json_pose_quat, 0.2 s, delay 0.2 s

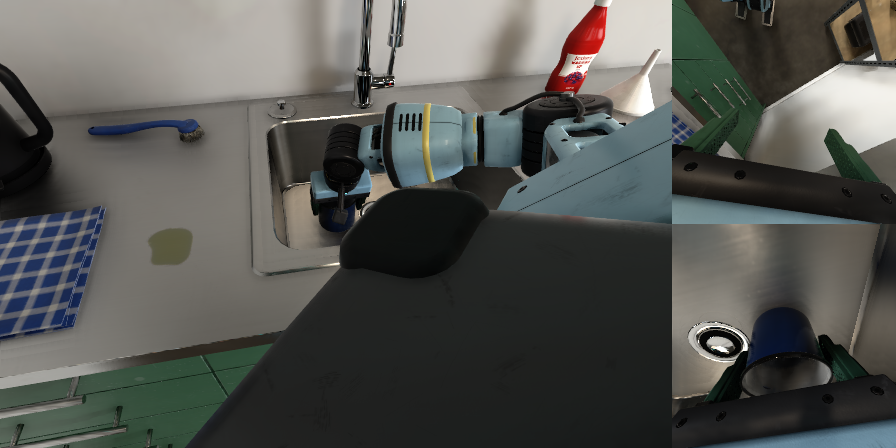R 468 -539 53, 25 -24 -94, 70 71 0, 85. L 417 344 441, 0 0 -100, 0 100 0, 110. Camera 143 -66 608, 39 -56 -73, -82 -57 0
{"right": {"position": [0.468, -0.539, 0.053], "rotation": [0.165, 0.372, 0.911, -0.066], "gripper": 0.085}, "left": {"position": [0.417, 0.344, 0.441], "rotation": [0.000, 0.000, 1.000, 0.000], "gripper": 0.110}}

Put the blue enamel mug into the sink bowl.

{"right": {"position": [0.468, -0.539, 0.050], "gripper": 0.075}, "left": {"position": [0.417, 0.345, 0.441]}}
